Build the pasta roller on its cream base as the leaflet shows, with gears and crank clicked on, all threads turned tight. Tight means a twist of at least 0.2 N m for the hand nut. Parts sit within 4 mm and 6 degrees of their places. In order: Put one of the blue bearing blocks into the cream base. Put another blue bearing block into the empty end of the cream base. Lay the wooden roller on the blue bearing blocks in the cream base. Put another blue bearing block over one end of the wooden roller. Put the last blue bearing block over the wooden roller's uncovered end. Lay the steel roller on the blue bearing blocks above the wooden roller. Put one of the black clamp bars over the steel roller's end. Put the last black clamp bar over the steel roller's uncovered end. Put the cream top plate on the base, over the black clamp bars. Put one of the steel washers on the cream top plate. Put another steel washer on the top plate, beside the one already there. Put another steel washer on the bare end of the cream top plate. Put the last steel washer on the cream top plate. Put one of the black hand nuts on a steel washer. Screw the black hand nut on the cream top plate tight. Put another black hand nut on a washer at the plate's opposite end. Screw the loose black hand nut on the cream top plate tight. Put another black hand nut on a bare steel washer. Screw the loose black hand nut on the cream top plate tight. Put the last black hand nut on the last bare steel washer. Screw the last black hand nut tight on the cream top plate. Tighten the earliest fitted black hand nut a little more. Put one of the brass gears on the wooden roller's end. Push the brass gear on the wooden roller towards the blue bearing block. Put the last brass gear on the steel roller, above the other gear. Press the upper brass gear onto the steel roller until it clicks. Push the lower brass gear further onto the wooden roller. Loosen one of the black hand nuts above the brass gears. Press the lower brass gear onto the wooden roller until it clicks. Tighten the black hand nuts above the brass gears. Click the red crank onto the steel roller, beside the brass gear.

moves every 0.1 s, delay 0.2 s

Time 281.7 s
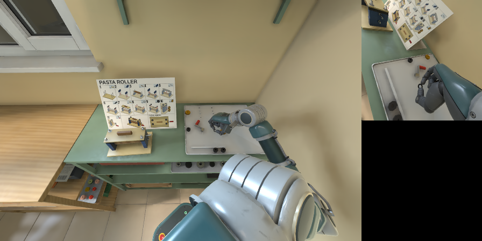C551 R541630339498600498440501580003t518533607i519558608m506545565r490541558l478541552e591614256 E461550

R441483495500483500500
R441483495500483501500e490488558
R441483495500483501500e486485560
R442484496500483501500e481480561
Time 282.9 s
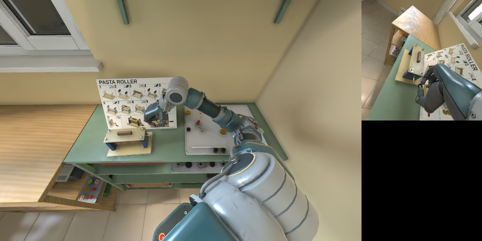C551 R467613332500600496402501521003t518533607i519558608m506545565r490541558l478541552e560605319 E461550

R440511494501493501500
R440511494501493501500
R439511495500493501500
R441512496500493501500
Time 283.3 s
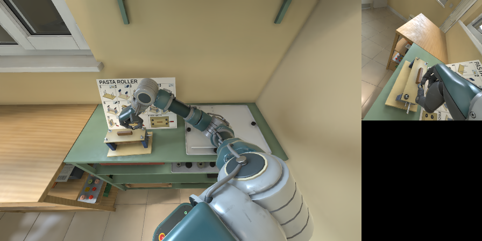C551 R441616330501600496400501508003t518533607i519558608m506545565r490541558l478541552e534608323 E461550

R444512496501494501500
R457513496501495502500
R475516497
R490514499500499501500
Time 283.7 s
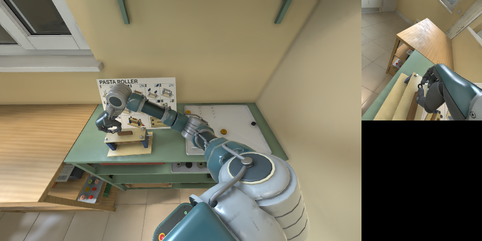C551 R415621328502600496400501497003t518533607i519558608m506545565r490541558l478541552e512607322 E461550

hold
R499501499
hold
hold
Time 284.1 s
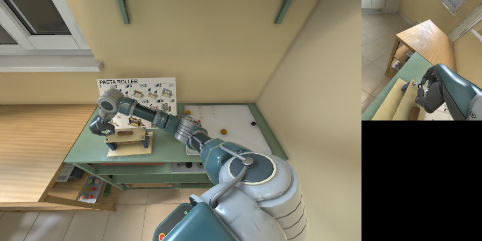C551 R409626327501600496400501494003t518533607i519558608m506545565r490541558l478541552e507608320 E461550

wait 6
R501499498
hold
R501500498
hold
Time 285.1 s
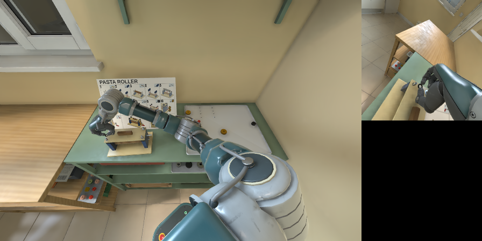C551 R408626327500600496400500494003t518533607i519558608m506545565r490541558l478541552e507608320 E461550

hold
R500499498
R500498494
R500498490
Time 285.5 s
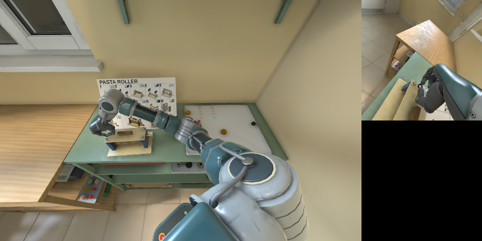C551 R409626327500600496400500494003t518533607i519558608m506545565r490541558l478541552e507608320 E461550

R500498488
R500498489
R499500494
R499501498
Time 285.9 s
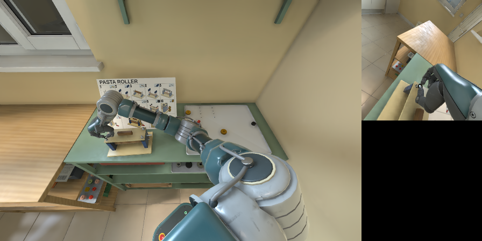C551 R409626324500600496400500494003t518533607i519558608m506545565r490541558l478541552e508609319 E461550

R499501499
hold
hold
hold
hold
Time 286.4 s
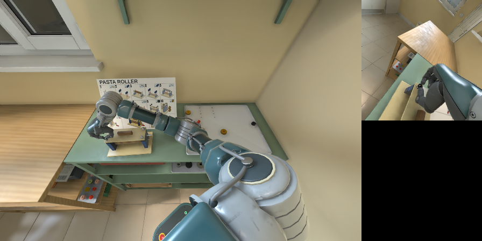C551 R409626323500600496400500494003t518533607i519558608m506545565r490541558l478541552e507609319 E461550

R499501499
R498503500
R498503500
R499502499
R499501499
R499501499
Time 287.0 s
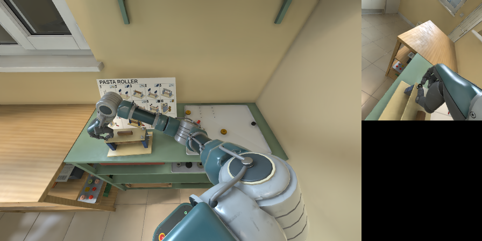C551 R408627324500600496400500494003t518533607i519558608m506545565r490541558l478541552e507609319 E461550

hold
Rt501503499i500497499r500501500
Rt500501500i500499500
Rt500499500i500501500r500499500
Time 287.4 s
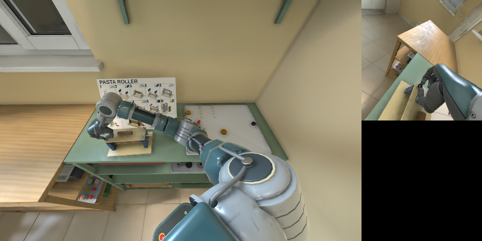C551 R408628324500600496400500494003t518533607i519558608m506545565r490541558l478541552e507609318 E461550

Rt500498500i500502500r500499500
Rt500497500i500503500
Rt500497500i500506500m500499504r500500503l500498502
Ri499504500m500500506r500500504l500499504
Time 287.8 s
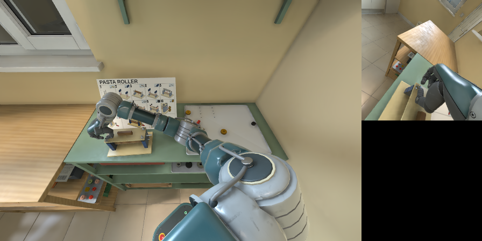C551 R408628324500600496400500494005t518532607i519559608m506545565r490541558l478541552e507609318 E461550

Rm500500506
Rm500500505r500500502l500500503
Rm500500502r500500502
Rm500500502r500500502l500500502
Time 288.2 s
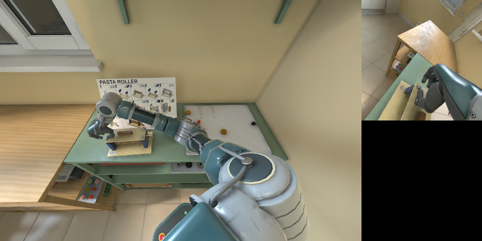C551 R408628324500600496400500494009t518529607i518564608m506544571r490541562l478540556e507609318 E461550

Rm500500502r500500502
Rr500500502l501500501
Rr500500502
Rl501499501
R500498499t499499500i500501500
R500488498500499500500
R499477496500496500500
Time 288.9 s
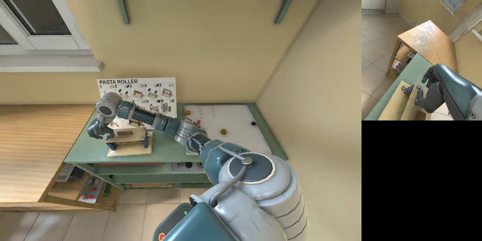C551 R408628324500600496400500494009t518529607i518564608m506544574r490541565l479540559e507609318 E461550

R495471492500489500500
R493472488500484500500
R493477489500484500500
R495485491500488500500
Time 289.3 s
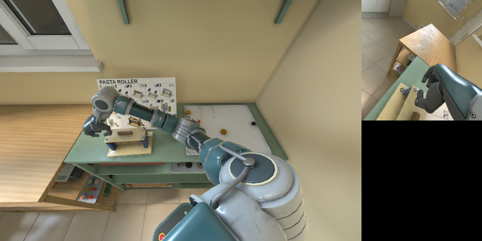C551 R407620322500600496401500486011t517529607i518565608m506544574r490541566l479539559e504605320 E461550

R498492495500493500500
hold
hold
hold
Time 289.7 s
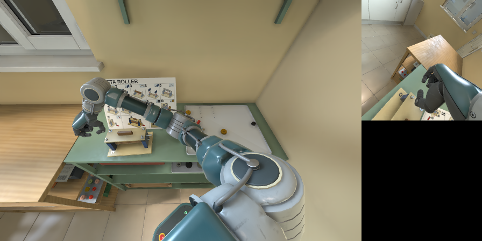C551 R405613319501600496405500469011t517528607i518565608m506544574r490541566l479539559e499601322 E461550

B502503500
B510511500
B520522500
B529532501
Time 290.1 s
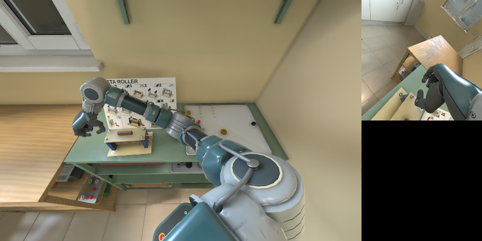C551 R405612319501600496405500468011t517528607i518565608m506544574r490541566l479539559e498601321 E461550

B535540502
B539544501
B539543501
B534538501
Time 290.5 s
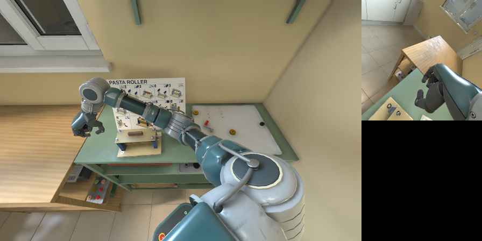C551 R404613319501600496405500468011t517528607i518565608m506544574r490541566l479539559e497600321 E461550

B527530501
B518520500
B508509500
hold
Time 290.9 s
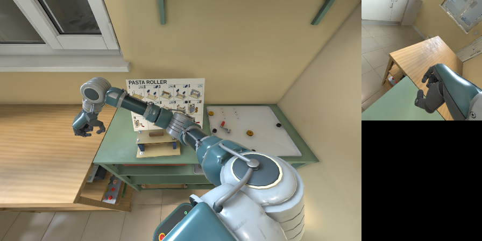C551 R406613319501600496405500468011t517528607i518565608m506544574r490541566l479539559e501601321 E461550

hold
hold
hold
hold
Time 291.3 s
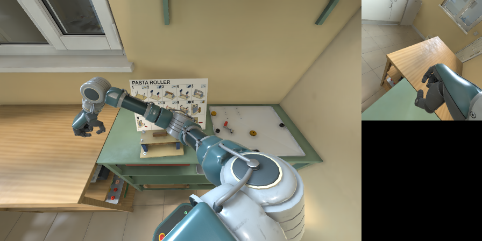C551 R405612319501600496405500468011t517528607i518565608m506544574r490541566l479539559e499601322 E461550

hold
hold
hold
hold
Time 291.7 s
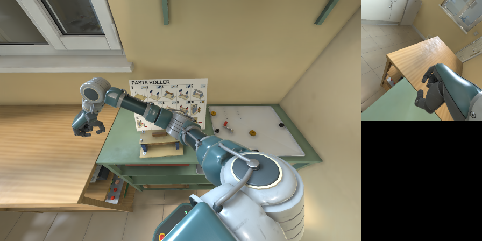C551 R405613319501600496405500468011t517528607i518565608m506544574r490541566l479539559e499601321 E461550

hold
R500500497501499500500
R499501494502496499500
R499502489505491499500
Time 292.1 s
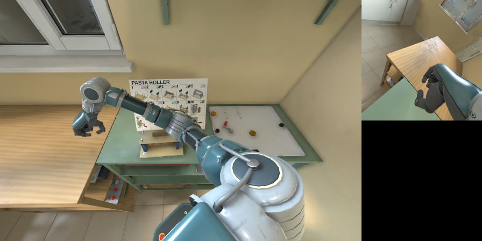C551 R405613319501600496405500468011t517528607i518565608m506544574r490541566l479539559e499601322 E461550

R498503484507485498500e494492502
R499505480509479497500e492489503
R500507477512474497500e490487503
R501509474513469496500e489485503
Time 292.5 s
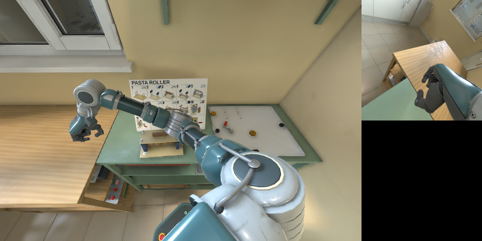C551 R404614314503600505412505453011t517528607i518565608m506544574r490541566l479539559e497599322 E461550

R503510473514464495500e487482503
R505512473515461494500e486481502
R508515475515458493500e486480502
R511517478513455492500e486478502
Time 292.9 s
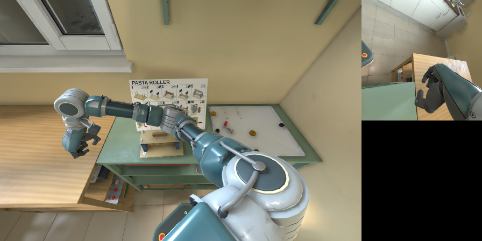C551 R405618304500596527445522420011t517528607i518565608m506544574r490541566l479539559e492593323 E461550

R514518482512454490500e485476501
R517518487511454488500e485475500
R520519492509454486500e486474500
R522518497506456484500e487475499
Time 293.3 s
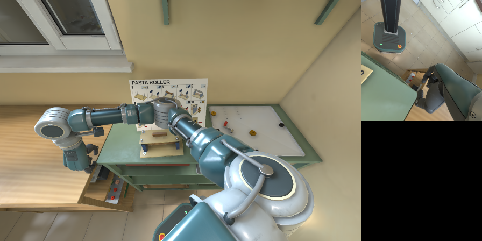C551 R410625296487589543508544411011t517528607i518565608m506544574r490541566l479539559e487583324 E461550

R524517502504459482500e487474498
R524515507503462481500e490475498
R525512510501465481500e490477497
R525509512499469481500e493478498
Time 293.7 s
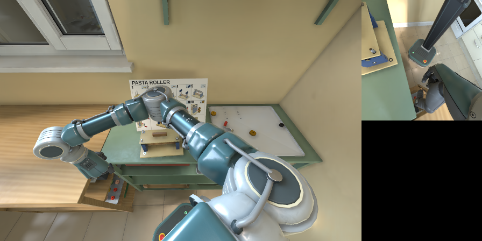C551 R419633296480589541569543441011t517528607i518565608m506544574r490541566l479539559e481572324 E461550

R525507514498474481500e493481497
R523505514498479482500e493483496
R520502513498483484500e495485497
R517501512497487487500e495487497
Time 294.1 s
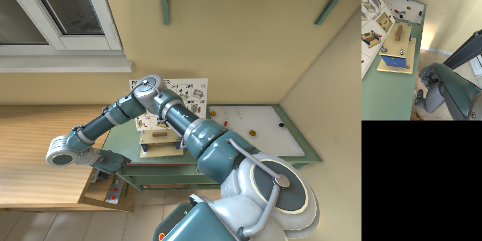C551 R430638302488593533596520478011t517528607i518565608m506544574r490541566l479539559e478563323 E461550

R513500510498490490500e497490498
R509499507499494493500e496493499
R505500502499497496500
R502499500
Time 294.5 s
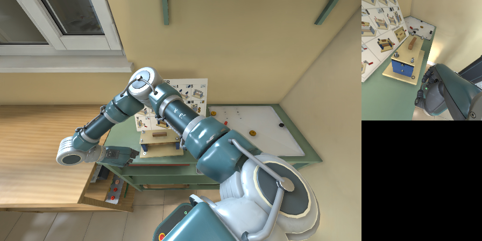C551 R437638307498595530600503497011t517528607i518565608m506544574r490541566l479539559e477556322 E461550

hold
hold
R500501499
R504507501500501499500
R510514503
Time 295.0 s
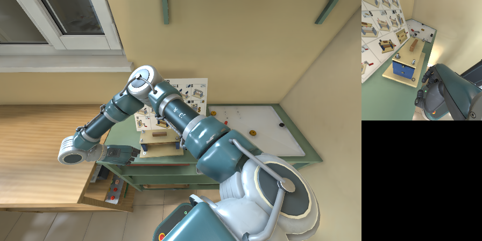C551 R438638308500596529600500498011t517528607i518565608m506544574r490541566l479539559e477555322 E461550

R515520506499502500500
R517522507498503500500
R514519506498502500500
R510514504499501500500
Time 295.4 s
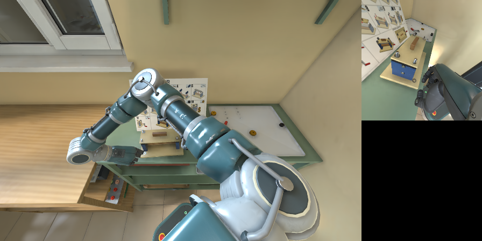C551 R442643310501596528600500497011t517528607i518565608m506544574r490541566l479539559e479558324 E461550

R505507501
hold
hold
hold
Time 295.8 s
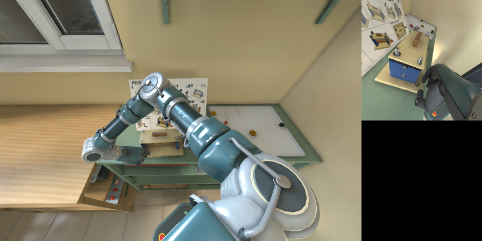C551 R446650312502596526600500494011t517528607i518565608m506544574r490541566l479539559e482562326 E461550

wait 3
R501500500
R502502501
R503503501
R504503502e502499501
R504503502e502498501
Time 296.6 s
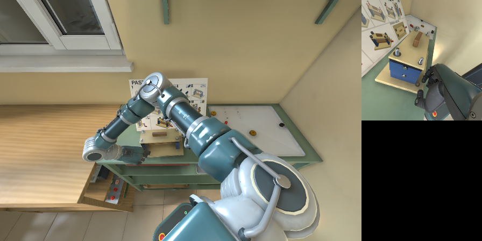C551 R447650312502596526600500494011t517528607i518565608m506544574r490541566l479539559e482562326 E461550

R503503502
R503503501499501501500
R504503501
R504503501500500500500
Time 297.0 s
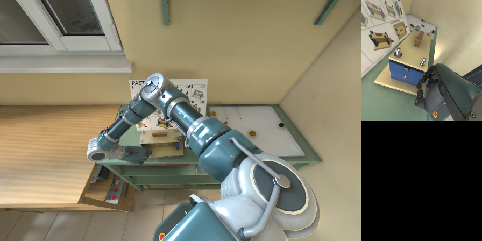C551 R448652314502596526600500494011t517528607i518565608m506544574r490541566l479539559e483563326 E461550

R502504501
R500505500
R500505499
R500505499
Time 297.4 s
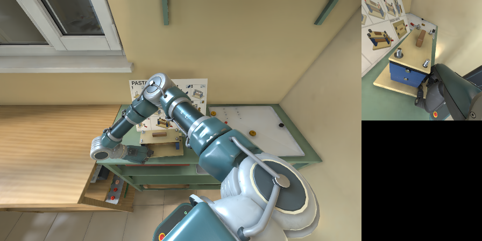C551 R449654315501597526600500494011t517528607i518565608m506544574r490541566l479539559e484564327 E461550

R501499499
Rt500500501
hold
hold
